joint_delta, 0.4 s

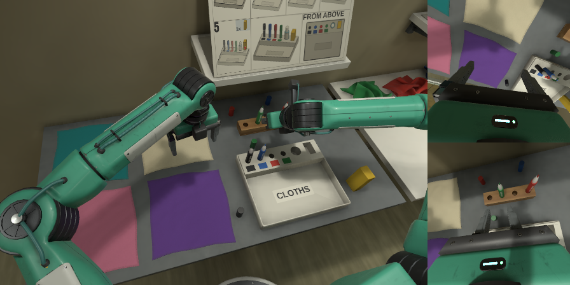R joints 120 54 -119 121 -115 69 -97, 613 -277 955, 60 -10 -79, -18 -98 -1, 38. L joints 102 17 -86 87 101 -98 71, 591 10 1008, 0 0 -100, 0 -100 0, 110. Torso joints 516. Base. Camera 220 166 1601, 49 -29 -82, -43 -90 6

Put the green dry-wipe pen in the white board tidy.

R452486489413476440458500 L500500500501500500501500 B500500500
